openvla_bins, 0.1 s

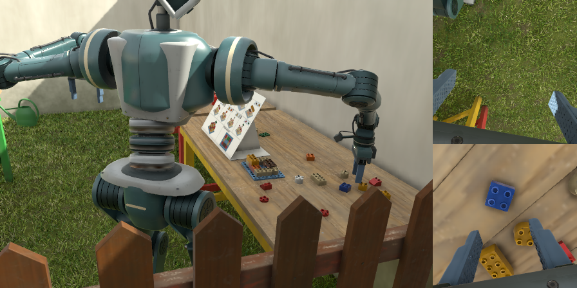R 504 113 1323, -2 92 38, 19 -37 91, 56. L -492 -177 1403, -2 93 37, -93 -15 32, 110. Base. Camera 653, 2 -93 -37

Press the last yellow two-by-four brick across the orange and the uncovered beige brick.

143 135 121 128 118 123 130 128 128 128 128 128 128 255 128 128 128
